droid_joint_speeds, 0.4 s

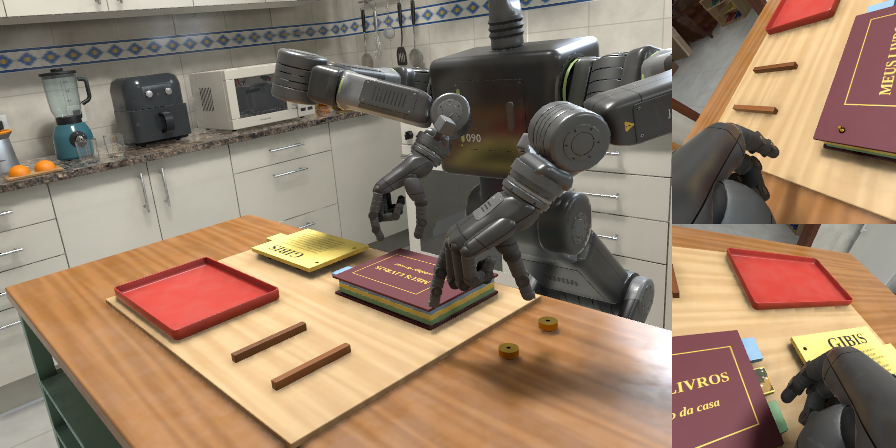R joints 109 6 -104 126 -108 106 -10, 359 -8 77, 20 17 -97, 68 -73 1, 33, tips 15 14 125, 15 80 125, 6 44 74, -10 40 67, -22 39 60. L joints 118 64 -121 106 103 -42 -9, 495 257 76, -1 0 -100, -71 71 1, 71, tips 15 12 123, 15 -106 123, 6 -43 75, -10 -40 66, -22 -40 59. Torso joints 241. Base. Camera 1057 673 395, -61 -74 -29, -75 66 -12

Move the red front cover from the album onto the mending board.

[0.00, 0.00, 0.00, 0.00, 0.00, 0.00, 0.00, 0.65, 0.000, 0.000, 0.000, 0.000, 0.000, 0.000, 0.000, 0.000, 0.000, 0.000, 0.000, 0.000, 0.000, 0.000, 0.000, -0.07, -0.14, 0.07, -0.02, 0.07, 0.03, 0.09, 0.50, 0.000, -0.038, 0.004, -0.002, 0.052, 0.003, 0.000, 0.000, 0.000, 0.000, 0.000, 0.000, 0.000, 0.000, 0.000, 0.000, 0.000, 0.000, 0.000]
